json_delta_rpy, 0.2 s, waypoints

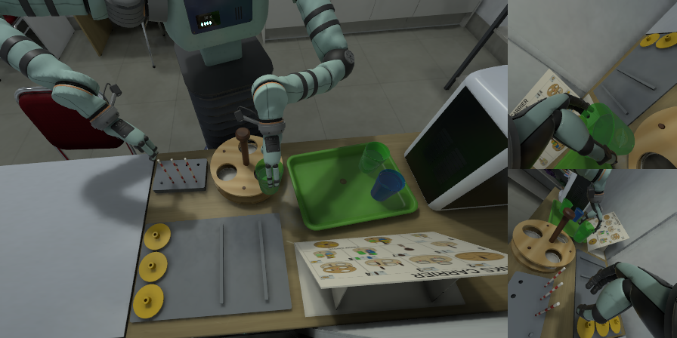R 362 -312 232, 0 0 -100, 77 64 0, 28, tips 13 20 104, 20 60 105, 6 60 105. L 507 -14 184, 0 0 -100, -98 21 0, 69, tips 13 1 105, 18 -82 105, 4 -79 105. Base. Camera 829 -149 756, -51 14 -85, 34 94 -4

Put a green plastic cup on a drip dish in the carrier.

{"right": {"position": {"x": -0.1, "y": 0.1, "z": 0.0}, "grip": 0.35, "thumb": {"thumb_x": 0.1, "thumb_y": -0.2, "thumb_z": 0.0}, "index": {"index_x": 0.0, "index_y": 0.2, "index_z": 0.0}, "middle": {"middle_x": 0.0, "middle_y": 0.2, "middle_z": 0.1}}, "left": {"position": {"x": -18.7, "y": -45.2, "z": 4.4}, "rotation": {"roll": 0.1, "pitch": 0.1, "yaw": 4.0}, "grip": 0.69, "thumb": {"thumb_x": -0.7, "thumb_y": -18.4, "thumb_z": 2.0}, "index": {"index_x": -0.2, "index_y": 11.2, "index_z": 1.5}, "middle": {"middle_x": 0.0, "middle_y": 8.6, "middle_z": -0.3}}}
